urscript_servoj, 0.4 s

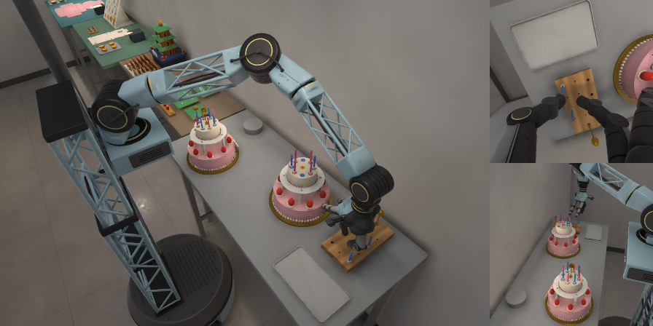R joints 27 72 -51 74 -121 -66 19, 538 -635 173, 1 9 -100, 28 96 9, 19, tips 0 -22 176, 30 122 159, 0 20 178, -30 125 157. Torso joints 766. Camera 21 -992 1075, 32 65 -69, 86 -50 -8
servoj([0.4725, 1.2567, -0.8967, 1.2987, -2.1054, -1.1535, 0.3349])
rq_move(224)
set_thumb([0.000, -0.022, 0.176])
set_index([0.030, 0.122, 0.159])
set_middle([0.000, 0.020, 0.178])
set_ring([-0.030, 0.125, 0.157])
set_torso([0.766])

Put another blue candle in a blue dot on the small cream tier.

servoj([0.5095, 1.3219, -0.8882, 1.2086, -2.0713, -1.1402, 0.4123])
rq_move(223)
set_index([0.030, 0.125, 0.156])
